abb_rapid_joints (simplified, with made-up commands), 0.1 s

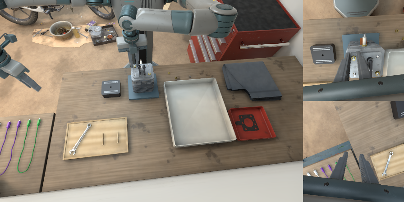R joints 126 66 -115 94 -76 97 -123, 559 -510 226, 0 0 -100, 52 85 0, 33. L joints 104 10 -88 113 -76 89 -72, 444 -56 182, 0 0 -100, -8 100 0, 18. Torso joints 671. Base. Camera 973 -44 813, -43 7 -90, 12 99 2
T_ROB_R: MoveAbsJ [125.7,66.5,-115.3,94.0,-76.3,96.8,-123.5], v10, fine, tool0;
T_ROB_R: g_MoveTo 33.1;
T_ROB_L: MoveAbsJ [103.9,10.0,-87.6,112.8,-75.7,88.9,-72.4], v10, fine, tool0;
T_ROB_L: g_MoveTo 18.1;
Set_torso [670.8];
Set_base [0.0,0.0,0.0];

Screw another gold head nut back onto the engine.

T_ROB_L: MoveAbsJ [104.4,9.9,-87.2,112.6,-75.0,89.2,-72.4], v20, fine, tool0;
T_ROB_L: g_MoveTo 27.1;
Set_base [-0.1,-0.2,0.0];
